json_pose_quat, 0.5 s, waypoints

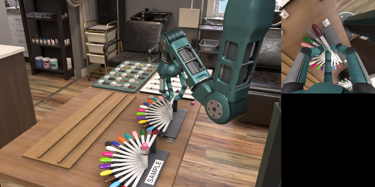R 246 -244 987, -13 -2 -99, -33 94 2, 8, tips 0 -11 150, 14 8 152, -9 5 149. Base. Camera 208 641 1401, 16 -90 -42, -98 -18 0
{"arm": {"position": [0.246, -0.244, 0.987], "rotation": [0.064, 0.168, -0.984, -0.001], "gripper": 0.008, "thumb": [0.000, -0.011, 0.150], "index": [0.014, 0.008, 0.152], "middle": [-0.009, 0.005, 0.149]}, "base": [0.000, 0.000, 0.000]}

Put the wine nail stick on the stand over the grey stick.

{"arm": {"position": [0.246, -0.245, 0.979], "rotation": [0.068, 0.168, -0.983, 0.004], "gripper": 0.000, "thumb": [0.000, -0.009, 0.149], "index": [0.005, 0.003, 0.147], "middle": [-0.005, 0.003, 0.147]}}
